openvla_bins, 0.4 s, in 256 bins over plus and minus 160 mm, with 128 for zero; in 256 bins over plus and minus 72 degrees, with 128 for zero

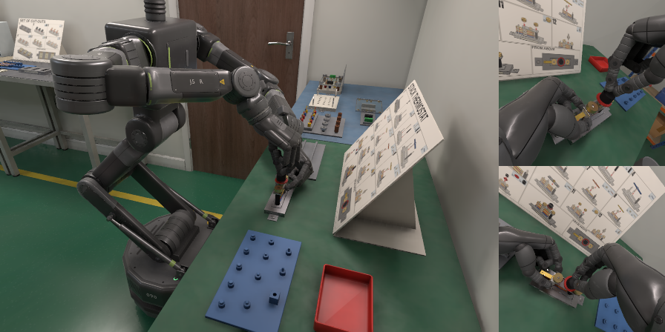R 80 4 772, -1 87 50, 95 17 -27, 0, tips 15 41 125, 24 52 125, 6 52 126, -10 41 66, -21 39 60. L 93 49 835, -55 75 -37, -78 -31 54, 6, tips 15 -32 124, 15 -61 125, 7 -44 66, -10 -42 58, -22 -41 53. Base. Camera 491, 1 -87 -50

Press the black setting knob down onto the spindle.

127 135 132 128 128 128 0 128 134 125 127 124 127 128 125 126 128 128 126 128 128 125 128 128 128 128 128 128 0 128 128 128 128 128 128 128 128 128 128 128 128 128 128 128 128 128 128
